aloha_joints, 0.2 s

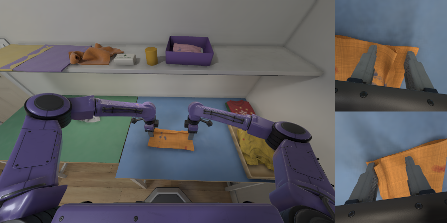R joints 77 39 85 96 -64 -98 2, 470 -142 23, -14 2 -99, -98 9 15, 46. L joints 102 25 54 96 -62 -69 -12, 491 99 26, 0 0 -100, 100 -9 0, 46. Torso joints 709. Base. Head 0 50. Camera 127 0 660, 64 0 -77, 0 -100 0
[1.780, 0.436, 0.944, 1.668, -1.078, -1.207, -0.203, 0.49, 1.344, 0.689, 1.476, 1.679, -1.122, -1.703, 0.039, 0.49, 0.709, 0.000, 0.000, 0.000, 0.000, 0.873]

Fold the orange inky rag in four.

[1.773, 0.424, 0.952, 1.633, -1.060, -1.216, -0.224, 0.49, 1.327, 0.656, 1.503, 1.601, -1.117, -1.721, 0.000, 0.49, 0.709, 0.000, 0.000, 0.000, 0.000, 0.873]
